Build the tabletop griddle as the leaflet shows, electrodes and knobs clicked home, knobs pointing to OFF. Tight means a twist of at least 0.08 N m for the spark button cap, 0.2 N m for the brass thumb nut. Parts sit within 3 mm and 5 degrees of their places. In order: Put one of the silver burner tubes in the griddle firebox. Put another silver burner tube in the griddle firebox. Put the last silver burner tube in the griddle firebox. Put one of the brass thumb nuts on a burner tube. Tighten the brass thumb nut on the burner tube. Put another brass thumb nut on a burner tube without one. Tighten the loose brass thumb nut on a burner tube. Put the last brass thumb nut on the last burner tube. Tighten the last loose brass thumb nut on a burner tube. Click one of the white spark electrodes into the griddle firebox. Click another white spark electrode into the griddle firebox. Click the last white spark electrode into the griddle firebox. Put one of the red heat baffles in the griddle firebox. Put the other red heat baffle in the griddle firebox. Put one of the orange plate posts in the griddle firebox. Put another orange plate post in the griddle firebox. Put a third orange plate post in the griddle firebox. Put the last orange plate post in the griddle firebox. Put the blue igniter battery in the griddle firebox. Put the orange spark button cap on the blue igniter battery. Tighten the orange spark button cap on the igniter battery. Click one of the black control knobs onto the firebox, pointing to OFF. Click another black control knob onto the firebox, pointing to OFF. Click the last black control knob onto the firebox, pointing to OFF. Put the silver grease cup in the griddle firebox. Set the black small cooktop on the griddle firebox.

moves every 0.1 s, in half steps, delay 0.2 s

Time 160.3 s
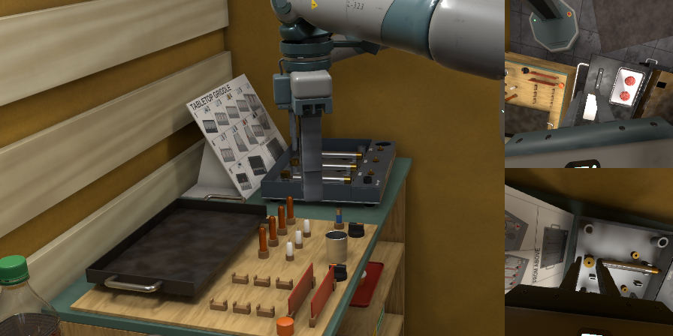C518 R525653759500600500600500495035e600561728 L515585478500600499504499400027e574529417

R504496498500348502500
R502496498500348502500
R502496498500348500500
R502498500500348500500e490496499
R502498498500346500500
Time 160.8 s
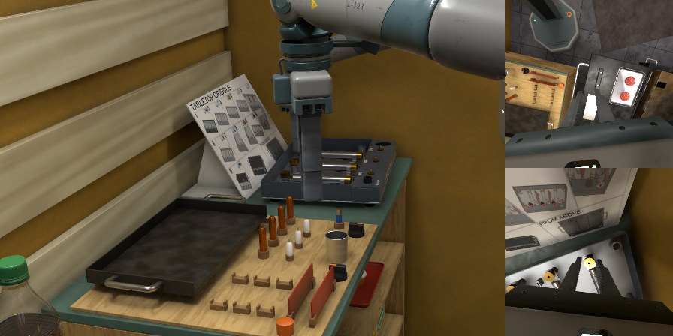C518 R525653759500600500554500584035e601561728 L515585478500600499504499400027e574529417

R502496498500346500500
R502496498500348500500
R502496500500348500500
R502496500500348500500
R502498498500348500500
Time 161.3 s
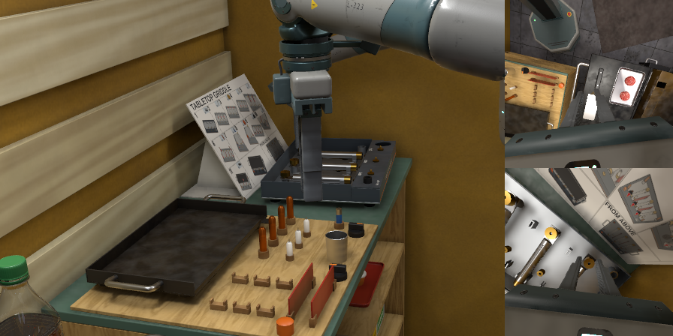C518 R525653759500600500454500589035e600561728 L515585478500600499504499400027e574529417

R502498498500348500500
R502496498500348500500
R504496498500348500500
R504496498500348500500
R502496498500348500500
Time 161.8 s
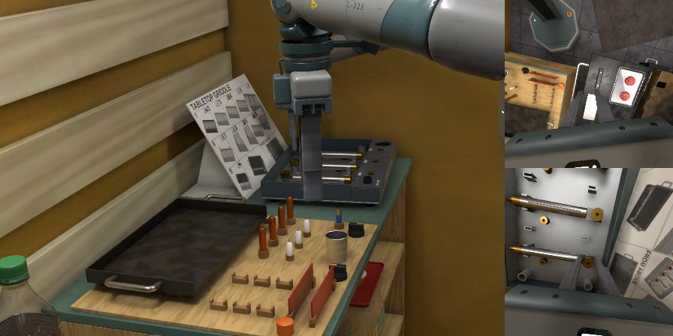C518 R525653759500600500400500504035e601561728 L515585478500600499504499400027e574529417

R502498498500348500500
R502498498500366500500e492498499
R502498498500400500500
R502496498500438500465
hold
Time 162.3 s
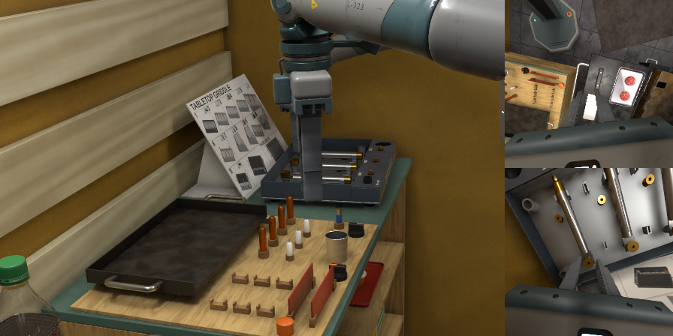C518 R525653759500600500439500421035e601561728 L515585478500600499504499400027e574529417

hold
hold
hold
hold
hold
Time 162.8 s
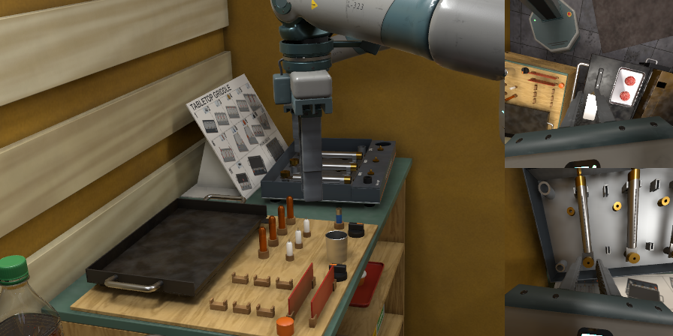C518 R525653759500600500450500413026e601561728 L515585478500600499504499400027e574529417

hold
R502496498500524500500
R502496498500570500500
R502496498500614500500
R502496498500640500500
R502496496500650500500
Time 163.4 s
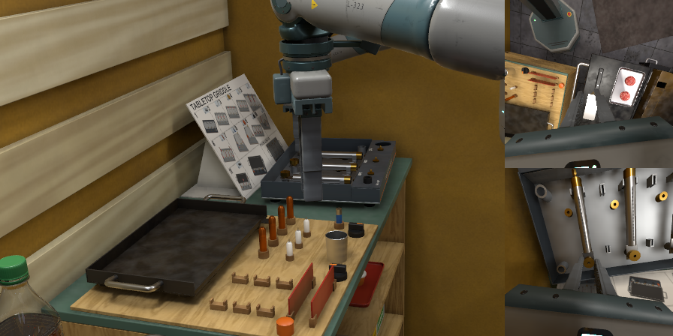C518 R525653759500600500434500425026e601561728 L515585478500600499504499400027e574529417

R502496496500652500500
R502496496500652500500
R502496496500654500500
R502496496500654500500e492496499
R502496496500654500500
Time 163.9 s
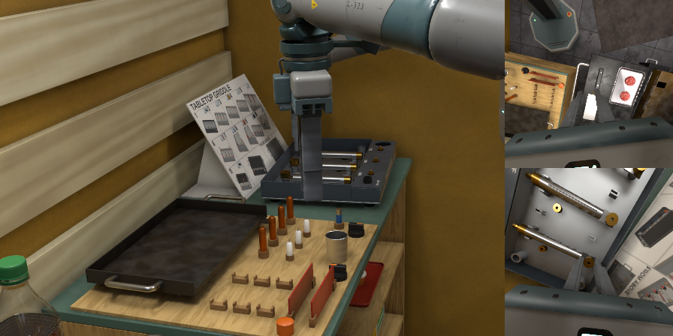C518 R525653759500600500401500517026e601561728 L515585478500600499504499400027e574529417

R500496496500654500500
R500496496500654500500
R500496496500654500500
R500496496500654502500
R500496498500654502500
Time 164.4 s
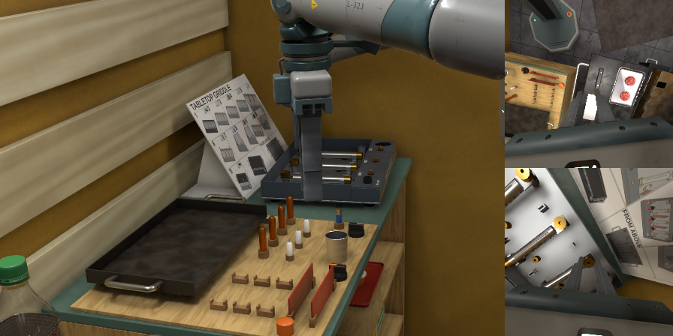C518 R525653759500600500457500590026e601561728 L515585478500600499504499400027e574529417

R500496498500654502500
R500498498500654500500
R500496498500654500500
R500496498500654500500
R500496498502654500500e496494498
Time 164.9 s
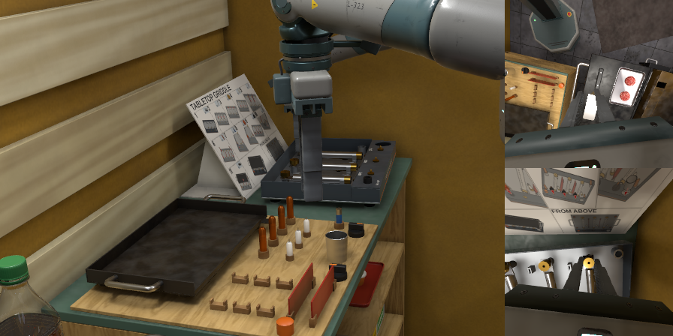C518 R525653759500600500566500575026e600561728 L515585478500600500504500400027e574529417

R500496498502654500500
R500496498502654500500
R500496498500654500500
R502496498500654500500
R502496498500654500500
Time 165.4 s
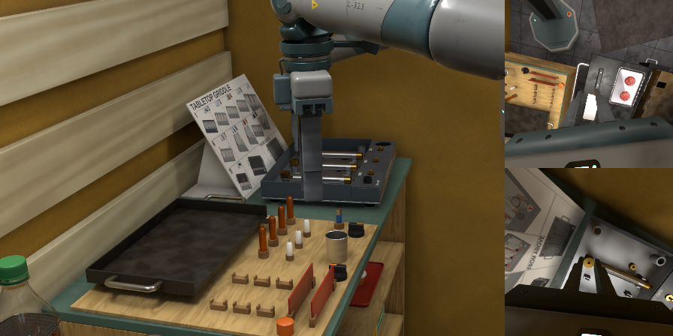C518 R525653759500600500598500479026e600561728 L515585478500600499504499400027e574529417

R502496498500654500500
R502496498500654500500
R500496498500640500500
R500496498500602500500
R500496496500560500500
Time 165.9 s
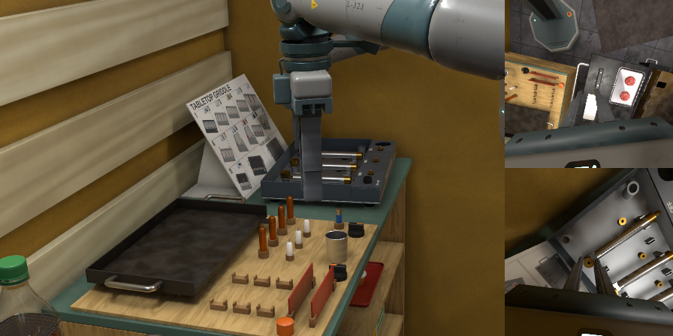C518 R525653759500600500530500405026e601561728 L515585478500600499504499400027e574529417

hold
hold
hold
hold
R502496498500500500510
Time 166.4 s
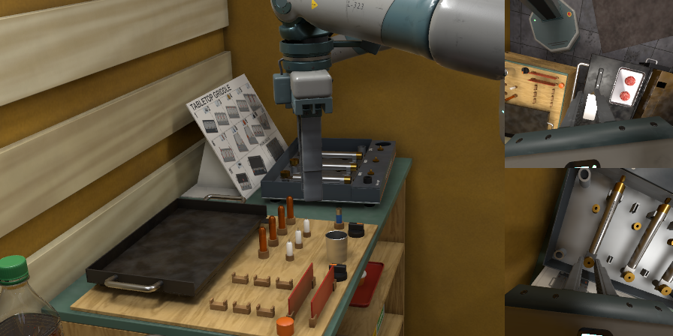C518 R525653759500600500495500400026e601561728 L515585478500600499504499400027e574529417

R502496498500500500509
R502498498500498500500
R504498498500466500500
R504498498500418500500
R504496500500378502500e498496500
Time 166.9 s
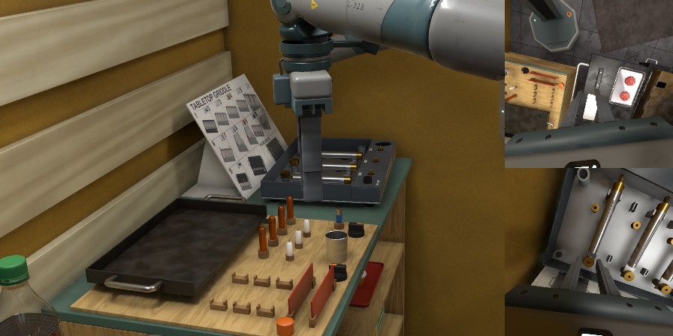C518 R525653759500600500495500400035e600561728 L515585478500600500504500400027e574529417

R502496500500354502500
R502496498500348502500
R502496498502344500500
R502498498502344500500
R502496498500344500500
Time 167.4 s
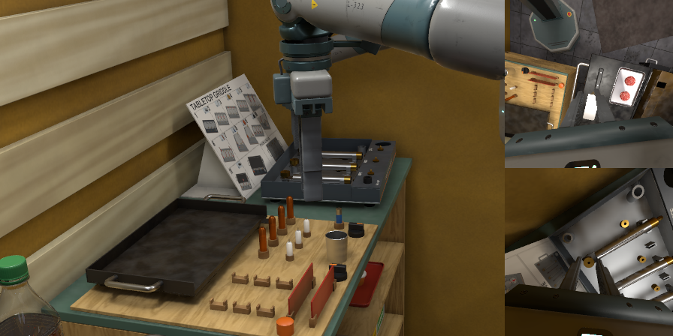C518 R525653759500600500572500430035e601561728 L515585478500600499504499400027e574529417

R502498498500344500500
R502498498500344500500
R502498498500342500500
R502496498500342500500e496496498
R502496498500342500500
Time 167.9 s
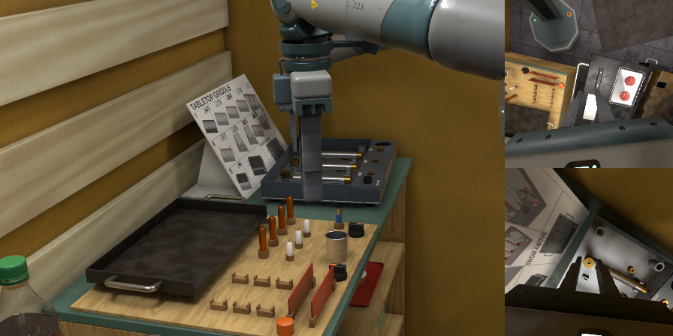C518 R525653759500600500595500530035e601561728 L515585478500600499504499400027e574529417

R502496498500344500500
R502496498500344500500
R502498498500344500500
R504498500498344500500
R504498500498344500500
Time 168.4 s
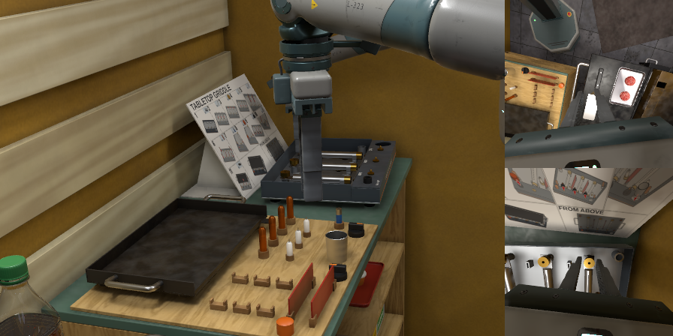C518 R525653759500600500518500598035e601561728 L515585478500600499504499400027e574529417

R502496498500344500500
R502496498500344500500
R502496498500344500500
R502496498500344500500e496498498
R502496498500370500500
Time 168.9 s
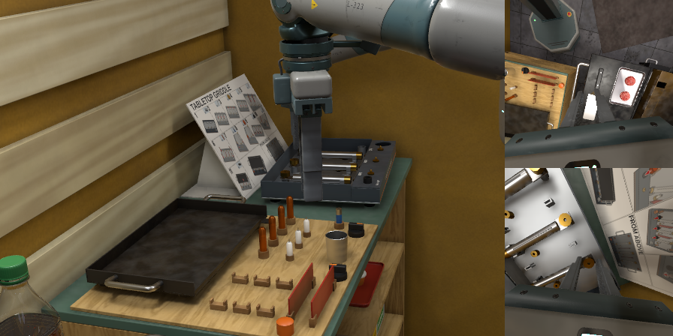C518 R525653759500600500422500563035e601561728 L515585478500600499504499400027e574529417

R502496498500406500465
R502496498500446500500
R502498498500474500500
hold
hold
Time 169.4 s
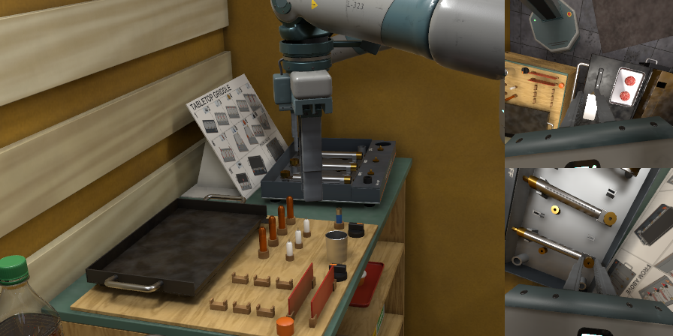C518 R525653759500600500400500497026e601561728 L515585478500600499504499400027e574528417

R502498498500532500500
R502498498500578500500
R502498498500620500500
R502498498500642500500
R502498498500650500500
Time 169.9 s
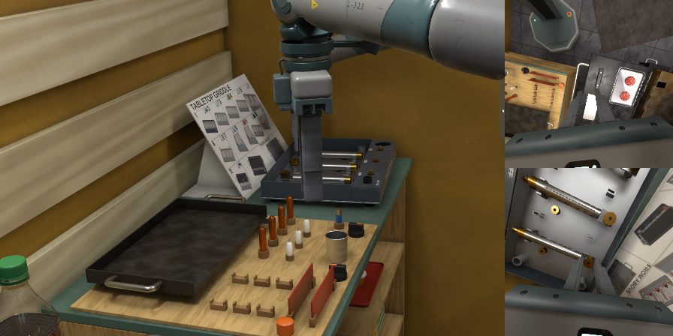C518 R525653759500600500401500515026e601561728 L515585478500600499504499400027e574528417

R502498498500654500500
R502498498500654500500
R502498498500654500500e496496498
R502498498500654500500
R502498498500654500500
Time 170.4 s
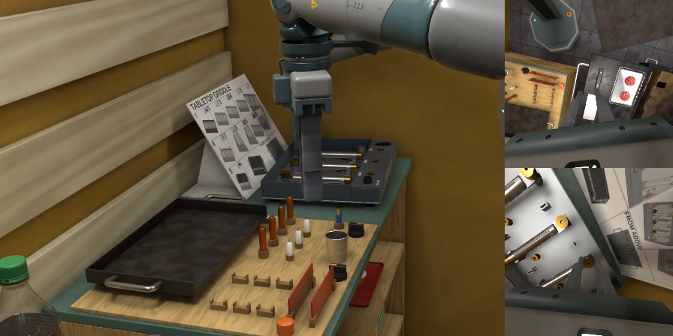C518 R525653759500600500463500593026e601561728 L515585478500600499504499400027e574528417

R502498498500654500500
R502498498500654500500
R502498498500652500500
R502498498500650500500
R502498496500640500500
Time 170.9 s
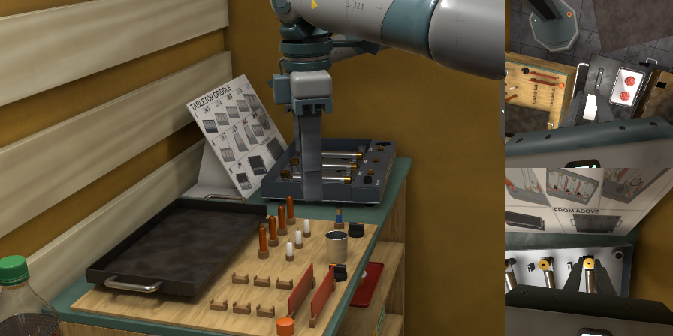C518 R525653759500600500563500578026e601561728 L515585478500600499504499400027e574528417

R502498496500614500500
R502498496500586500500
R502498496500564500500
R502498496500554500500
R502498496500552500500
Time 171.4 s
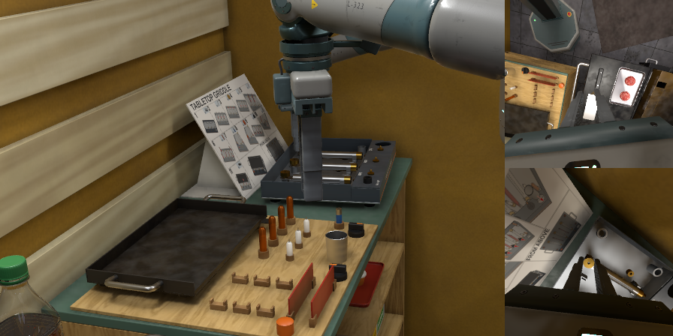C518 R525653759500600500600500507026e601561728 L515585478500600499504499400027e574528417

R502498496500552500500e492496499
R502498496500550500500
R502498496500550500500
R502498496500550500500
R502498498500550500500
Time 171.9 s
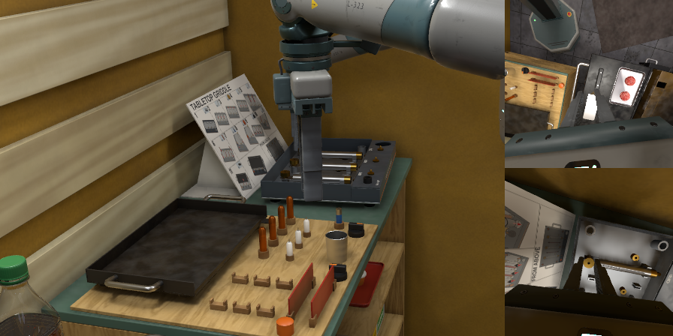C518 R525653759500600500596500472026e601560728 L515585478500600499504499400027e574528417

R502498500500540500500
R502498500500530500500
R502498498500522500500
R502498498500518500500
R502498498500516500500
